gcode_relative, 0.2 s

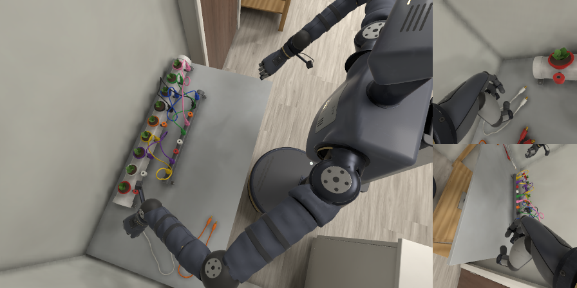R 383 -282 141, 40 -15 -90, 34 94 0, 11, tips 18 28 106, 18 66 108, 6 43 74, -10 40 66, -21 39 60. L 573 546 139, 0 -1 -100, -63 -77 0, 10, tips 18 -29 107, 18 -65 108, 6 -43 74, -10 -41 66, -21 -39 60. Base. Camera 249 414 1106, 19 -28 -94, -90 -43 -5

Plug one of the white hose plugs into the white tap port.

T1 G91 G1 X0.0 Y0.0 Z0.0 A0.0 B0.0 C0.0 S11.4
T2 G91 G1 X2.1 Y3.9 Z-22.4 A0.2 B0.4 C8.2 S10.3
